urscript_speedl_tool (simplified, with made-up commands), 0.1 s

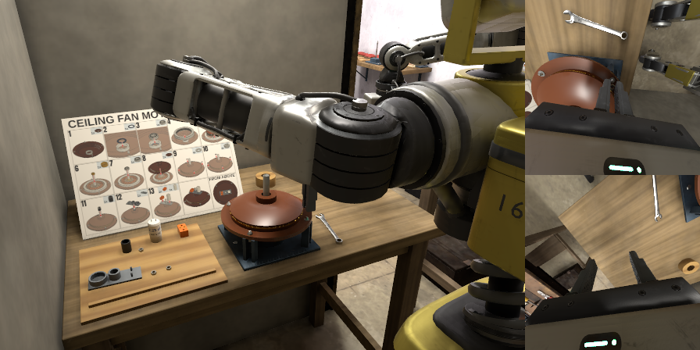R 302 344 925, 0 100 0, -99 0 -10, 58. L 99 428 757, 0 100 0, 28 0 -96, 9. Base. Camera 542, 0 42 91, 100 1 0

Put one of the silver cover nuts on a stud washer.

right: speedl(in_tool([0.000, 0.000, 0.000, 0.00, 0.00, 0.00]), a=5)
right: rq_move(120)
left: speedl(in_tool([0.004, -0.001, 0.039, 0.00, 0.00, 0.00]), a=5)
left: rq_move(239)
set_base([0.000, 0.000, 0.00])
